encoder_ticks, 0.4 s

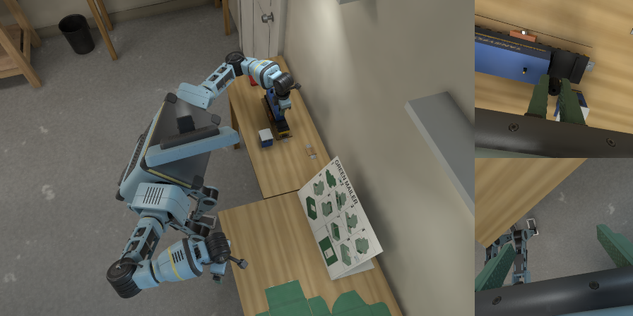R joints 42 113 12 119 121 -98 31, 349 -421 270, 0 0 -100, 0 -100 0, 110. L joints 104 72 -58 112 90 -106 67, 451 402 136, 1 1 -100, 47 -88 0, 15. Torso joints 349. Base. Camera 535 -773 1645, -14 50 -86, 98 20 -4
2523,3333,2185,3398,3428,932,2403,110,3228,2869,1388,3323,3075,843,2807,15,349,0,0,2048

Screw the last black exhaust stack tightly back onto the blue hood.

2523,3333,2185,3398,3428,932,2403,110,3205,2942,1405,3324,3087,858,3020,0,350,0,0,2048
